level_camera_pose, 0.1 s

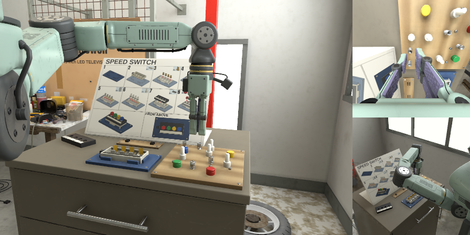R 66 181 685, -1 100 -1, -27 -1 -96, 19. Base. Camera 246, 0 22 98, 100 -1 0
R517545421499600499473499404019 B500500500

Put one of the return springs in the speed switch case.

R517547422500600500473500404019
